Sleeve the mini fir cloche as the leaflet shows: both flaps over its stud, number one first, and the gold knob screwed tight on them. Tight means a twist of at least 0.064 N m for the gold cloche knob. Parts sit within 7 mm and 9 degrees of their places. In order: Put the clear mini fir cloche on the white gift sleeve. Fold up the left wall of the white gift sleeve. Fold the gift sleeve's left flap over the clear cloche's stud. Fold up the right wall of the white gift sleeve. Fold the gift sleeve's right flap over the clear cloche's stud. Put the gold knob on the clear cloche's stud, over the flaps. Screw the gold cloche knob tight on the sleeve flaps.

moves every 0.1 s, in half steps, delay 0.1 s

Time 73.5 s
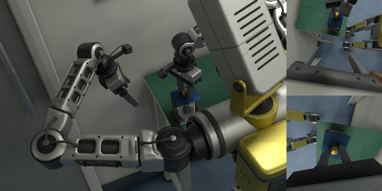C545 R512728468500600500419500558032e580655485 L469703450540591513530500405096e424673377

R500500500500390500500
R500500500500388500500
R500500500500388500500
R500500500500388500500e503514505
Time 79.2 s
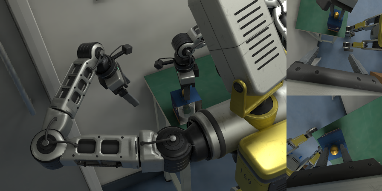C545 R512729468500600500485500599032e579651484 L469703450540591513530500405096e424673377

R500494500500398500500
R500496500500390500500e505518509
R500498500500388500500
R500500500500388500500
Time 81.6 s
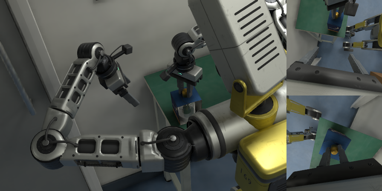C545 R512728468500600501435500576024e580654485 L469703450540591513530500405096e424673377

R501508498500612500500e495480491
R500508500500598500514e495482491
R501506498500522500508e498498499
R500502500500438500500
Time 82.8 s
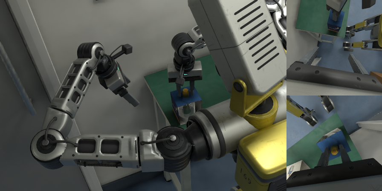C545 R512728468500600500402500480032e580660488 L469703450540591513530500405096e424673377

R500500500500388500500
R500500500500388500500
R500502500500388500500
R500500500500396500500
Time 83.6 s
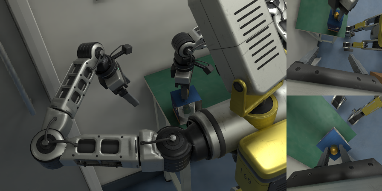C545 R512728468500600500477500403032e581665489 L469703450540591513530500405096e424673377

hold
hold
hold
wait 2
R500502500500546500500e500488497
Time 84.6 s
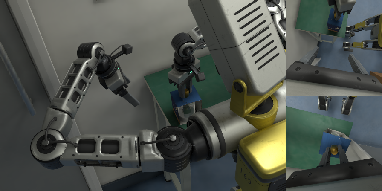C545 R512728468500600500416500445024e580662488 L469703450540591513530500405096e424673377

R500508500500612500500e497484495
R500508500500612500500e497484495
R500508500500610500500e497486495
R500508500500610500500e495484493
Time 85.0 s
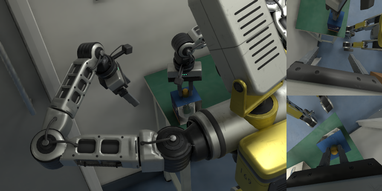C545 R512728468500600500403500524024e580658487 L469703450540591513530500405096e424673377

R500508500500612500500
R500508500500612500500
R500508500500612500500
R501508498500612500500
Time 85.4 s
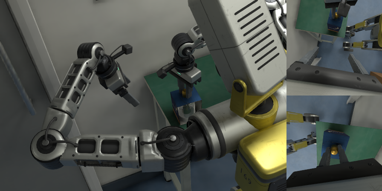C545 R512728468500600500453500588024e579654485 L469703450540591513530500405096e424673377

R501506498500596500514e498478490
R501506498500518500508
R500502500500436500500
R500496500500396500500
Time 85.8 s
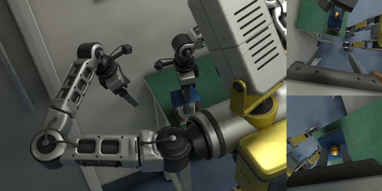C545 R512729468500600500468500595032e579653485 L468703450540591513530500405096e424673377

R500496500500388500500
R500498500500388500500
R500500500500390500500e501516506
R500500500500390500500
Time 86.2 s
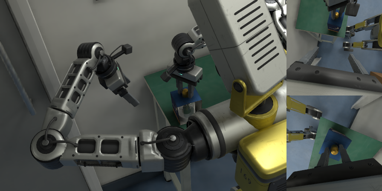C545 R512728468500600500409500541032e580658487 L469703450540591513530500405096e424673377

R500500500500388500500
R499500502500388500500
R500500500500388500500
R500500500500388500500e500510503
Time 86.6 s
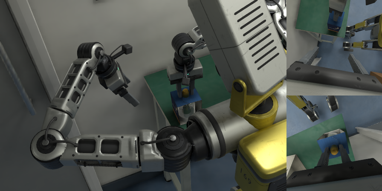C545 R512728468499600500408500460032e581662488 L469703450540591513530500405096e424673377

R500500500501388498500
R500500500501390498500
R500502500500404500482
R502502501500480500500
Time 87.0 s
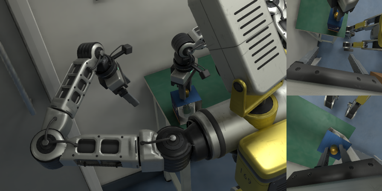C545 R512728468500600500464500407024e581664489 L469703450540591513530500405096e424673377

R500504500500564500500
R500506500500604500500e497484495
R500506500500612500500
R500506500500612500500
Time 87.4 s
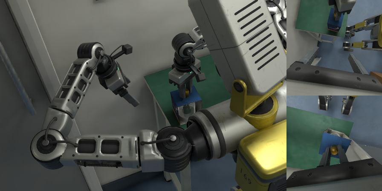C545 R512729468500600500417500444024e581662488 L469703449540591513530500405096e424673377

R500506500500612500500
R500506500500614500500
R500506500500614500500e497482495
R500506500500612500500
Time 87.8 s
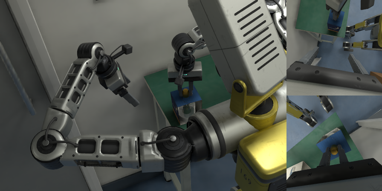C545 R512729468500600500403500524024e580659487 L469703450540591513530500405096e424673377

R500506500500612500500
R500506500500612500500e496482492
R500506500500612500500
R500506500500614500500
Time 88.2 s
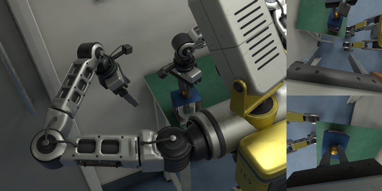C545 R512729468500600500452500588024e580655485 L469703450540591513530500405096e424673377

R500506500500598500515
R500504500500520500509
R500502500500438500500e502508504
R500498500499398502500
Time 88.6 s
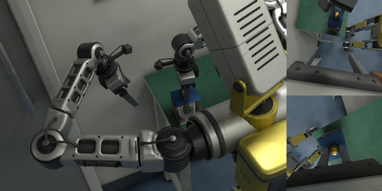C545 R512729468500600500468500595033e579654485 L469703450540591513530500405096e424673377

R500496500500390500500
R500498500500388500500
R498500499500388500500e501516506
R500500500500388500500
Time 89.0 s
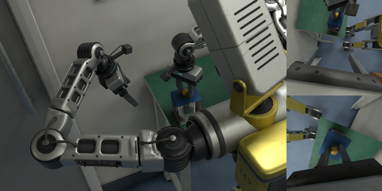C545 R512729468500600500409500541033e580658487 L469703450540591513530500405096e424673377

R500500500500388500500
R500500500500388500500
R500500500500390500500e500512503
R500500500501390498500
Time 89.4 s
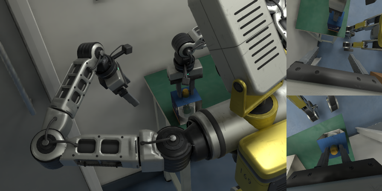C545 R512729468500600500408500460033e581662488 L469703450540591513530500405096e424673377

R500500500500388500500
R500500500500388500500
R502500501500396500500
R500500500500434500500
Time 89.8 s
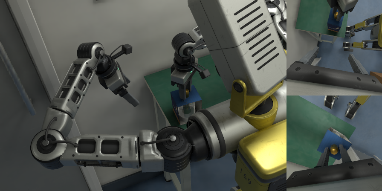C545 R512728468500600500466500406033e581665489 L469703450540591513530500405096e424673377

R500500500
hold
R500500500500500500481
hold
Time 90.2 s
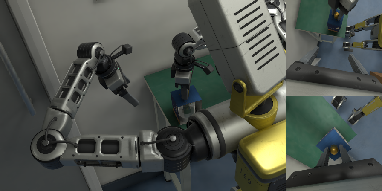C545 R512728468500600500476500403025e581666489 L469703450540591513530500405096e424673377

hold
hold
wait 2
R500502500500546500500e497490497
R500504500500592500500
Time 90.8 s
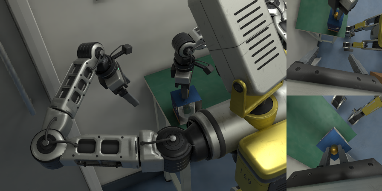C545 R512728468500600500464500407024e581665489 L469703450540591513530500405096e424673377

R500506500500610500500
R500508500500612500500
R498508499500612500500e492484494
R498510499500610500500e495482493
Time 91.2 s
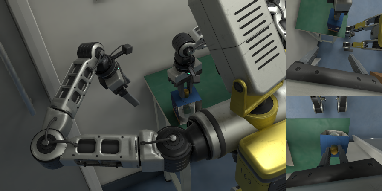C545 R512729468500600500407500464024e581662488 L469703450540591513530500405096e424673377

R500510500498610499500e497486495
R500510500500612500500
R501510498500612500500
R501510498500612500500
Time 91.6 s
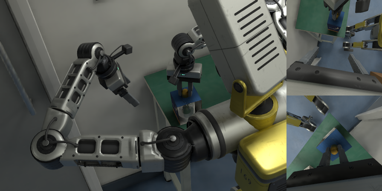C545 R512729468500600501410499544024e580658487 L469703449540591513530500405096e424673377

R500510500498612499500
R500510500498612499500e495482493
R502510501500612500500e496478492
R502510501500606500500
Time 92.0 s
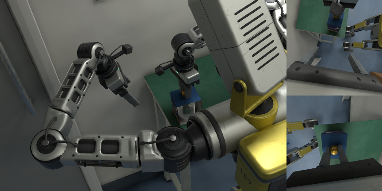C545 R512729468500600500471500596024e579654485 L469703450540591513530500405096e424673377

R503510500500566500500
R501510498500524500500
hold
hold
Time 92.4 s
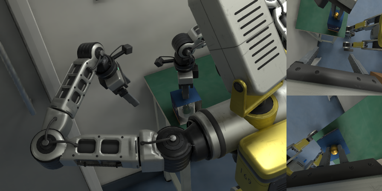C545 R512729468500600501500499600024e579652484 L469703450540591513530500405096e424673377

R500504500
R501500498498500499515
R501500498500500500508
R500500500500500500500
hold
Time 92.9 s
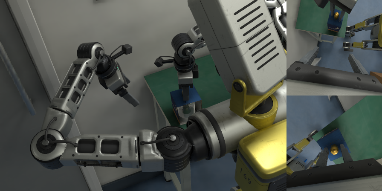C545 R512729468500600500501500600032e579652484 L469703450540591513530500405096e424673377

hold
hold
R500480500500500500506
R503458500500500500516
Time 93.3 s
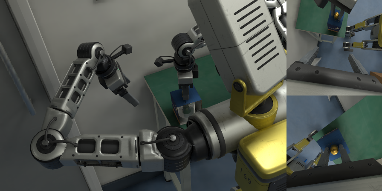C545 R512728468500600500501500600035e579652484 L469703450540591513530500405096e424673377

R507440504
R515434504500500500509
R523442506
R528458507500500500503
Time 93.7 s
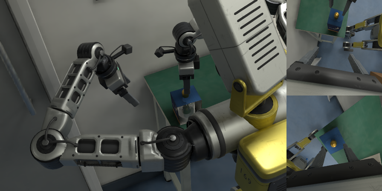C545 R514715469499600500501500600057e585646483 L469703450540591513530500405096e424673377

R526472506
R519482505
R510492503
hold
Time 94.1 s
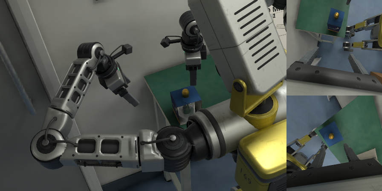C545 R519710470500600500501500600060e590644483 L469703450540591513530500405096e424673377

hold
hold
hold
hold
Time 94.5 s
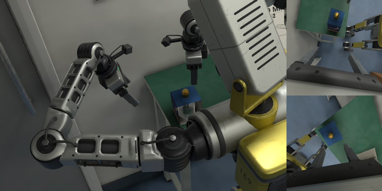C545 R519710470500600500501500600060e590644483 L469703450540591513530500405096e424673377

hold
hold
hold
hold
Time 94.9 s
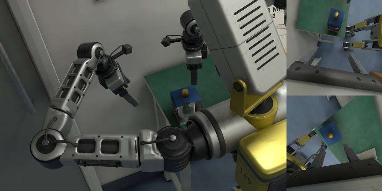C545 R519710470500600500501500600060e590644483 L469703450540591513530500405096e424673377

done
